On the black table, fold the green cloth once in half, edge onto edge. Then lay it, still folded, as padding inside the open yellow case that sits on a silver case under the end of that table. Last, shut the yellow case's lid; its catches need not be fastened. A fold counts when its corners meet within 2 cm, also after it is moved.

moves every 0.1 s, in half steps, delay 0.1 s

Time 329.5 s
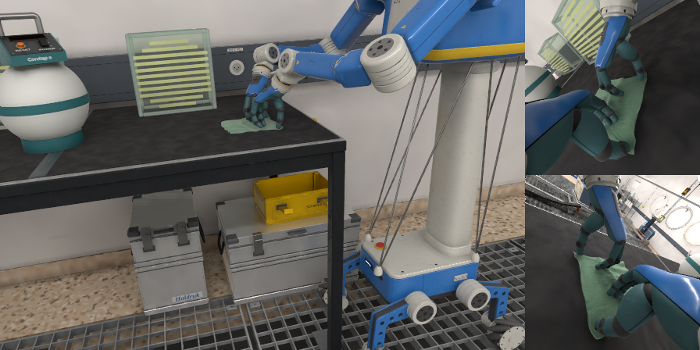C522 R494583588505600494444498417050t515514624i522575625m504582625e567541662 L502583561503600508588502453040t516482624i521430625m504425625e568531475

R505504507t499491500i500505500m500506500 L507504495i500495500
R507504507m499504501 L507504495i500494500
R507502505t499491500i500505500m499505501 L507504493t499505500i500494500m500498500
R505502505t499491500m499504501 Lt499506500m500497500
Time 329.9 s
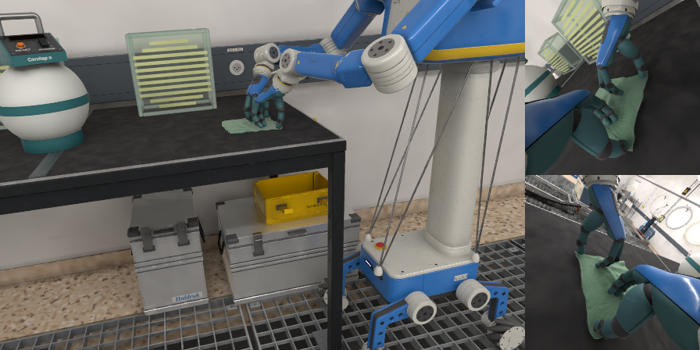C522 R495583589505600494444498417057t516511624i522580625m504586625e568540663 L503583560503600508588501453040t516479624i521425625m504424625e569531474

R503502506m500503500 L505504495t499507501
R503504506m500501500 Lt499507501m500498501
R502504504t499504500i499496500m500499500 Lt499508501m500498501
Rt499512500i499492500m500496500 Lt498508501
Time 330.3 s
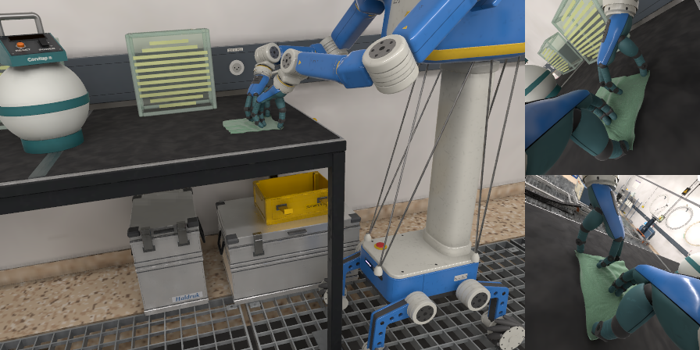C522 R495583589505600494444498417062t517508624i522583625m504587625e568540664 L503583560503600508588501453044t516481624i521423625m504422625e569531474

Rt500519499i499488499m500494500
Rm500494500 L502504496t499500500
R502502500t500509499i500494499m500494500
R502502500m500494500 Lt500496499i500502500m500501500
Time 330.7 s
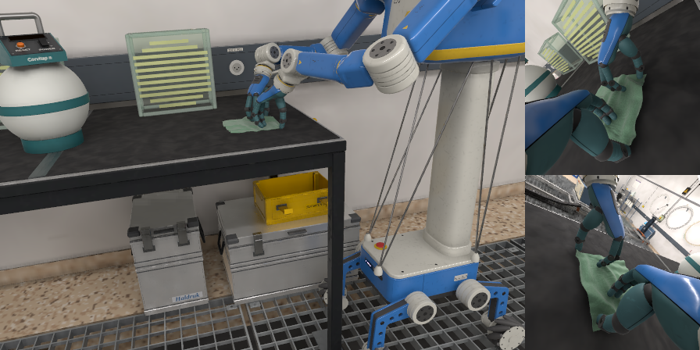C522 R495583590505600494444498417036t517525623i520571625m504582625e568540664 L504583560503600508588501453050t515487625i521423625m504422625e569531474

Rt499499500 Lt501492499i500505500m500502500
Lt501488498i500507499m500504499
Rt499498501i500500501m500498501 Lt501492499m500504500
Rt499497501m500498500 Lt500496500
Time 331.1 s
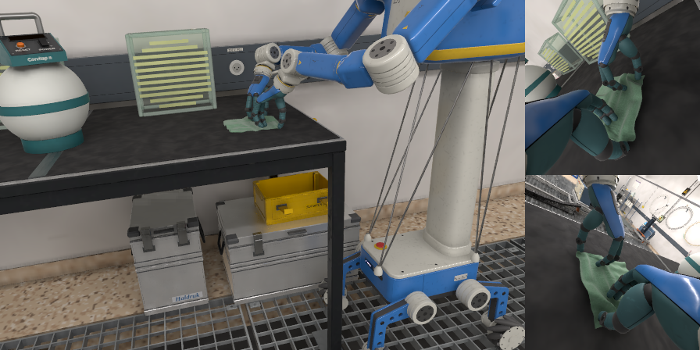C522 R495583589505600494444498417033t516526623i521569624m504577625e569540664 L503583560503600508588502452037t516478623i521428625m504424624e569531474

Lt499500501m500503501
Rm500498500 Lt499502501i500500501
hold
Lm500503500
L503502496
R502488502t500497500i500502500 L504490498t500501500i500499500m500502500
R502472502t500495500i501505500m500500501 L502474498t500503500i500496500m500499500
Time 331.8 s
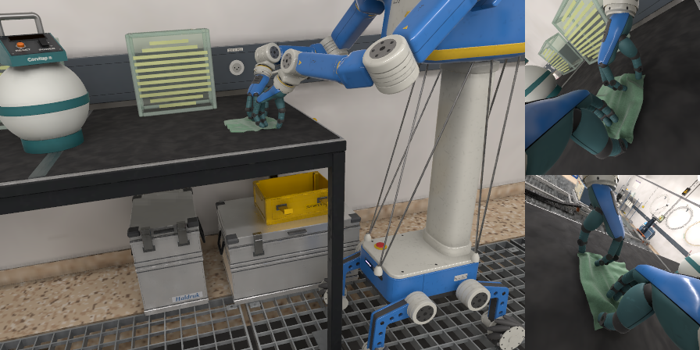C522 R495583589506600494444498417033t515524624i521569625m504576625e568540664 L503583560503600508588502452035t515478624i521429625m505426625e569531474

R498460500500506500500t500493500i501507500m500501500 L498460498500494500500t500505500i500494500m500496500
R494460499500512500500i500506500m500502500 L496458497500490500500
R488468501500522498500 L489468495500480500500
R484476502500530498500 L483478494502474500500t500502500i500498500
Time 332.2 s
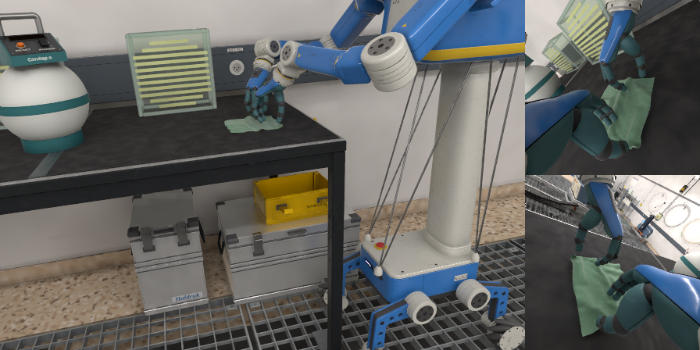C522 R494576590506600494439498421044t515517624i521576625m504577625e567539665 L502576559503600508590501457044t515482624i521424625m504423625e568529474

R482484502500536498500 L479484492502468500500i500499500
R480486502500538500500t500499500m500501500 L477486493500466500500m500499500
R478486503500538500500 L477484495500464500500
R478484503500538498500i500501500 L477484495502464498500t500501500i500499500
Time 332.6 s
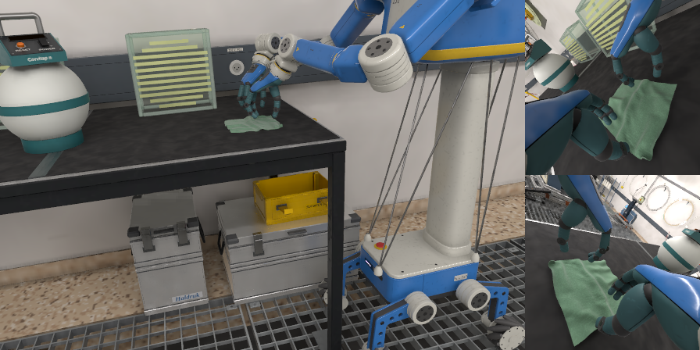C522 R489573591505600492421499438046t515517624i521577625m504578625e567541662 L497573558501600509598501479046t515484624i521423625m504423625e567531479

R478482503500540498500 L475484493502462498500
R480484502500540498500 L475484493500464500500e485496530
R482488500500534500500 L479486494500468500500e485494526
R486488500500530500500 L483488494500474500500
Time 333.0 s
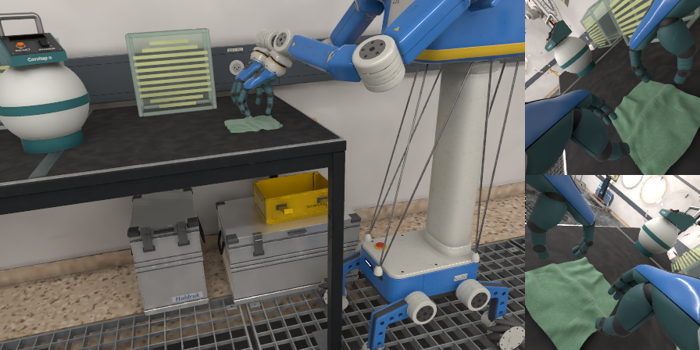C522 R485571591504599490407500463047t515516624i521578625m504578625e566543658 L492571557500599510600500505047t515484624i521422625m504422625e564531484

R490490501502522500500 L487490495500480500500
R492490501500516500500 L492490497500486500500
R498496500500508500500 L498494498500492500500
hold
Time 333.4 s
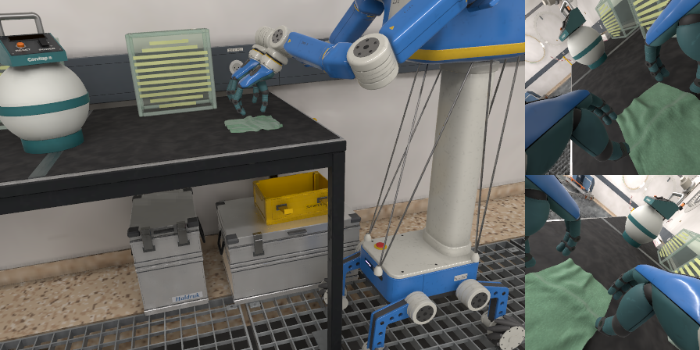C522 R482569592503599489403501477047t515516624i521578625m504578625e565544655 L489569557499599511598499518047t515484624i521422625m504422625e563530488

hold
R502496498
Lt500499500i500501500
L506500499500506502500m500501500
L512500503500512502500t500496500i500504500m500504500
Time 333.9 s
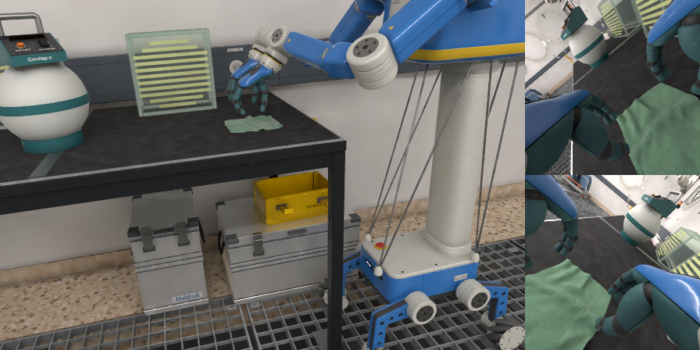C522 R482569592503599489403501477047t515516624i521578625m504578625e565544655 L489569557499599510598500518047t515484624i521422625m504422625e563530487

L521502504500520500500t500494500m500502500
L525504505498528500500t500497500i500503500m500503500
L529508507498534502500t500496500i500504500m500505500
L533510508498538502500t500495499i500505499m500502499
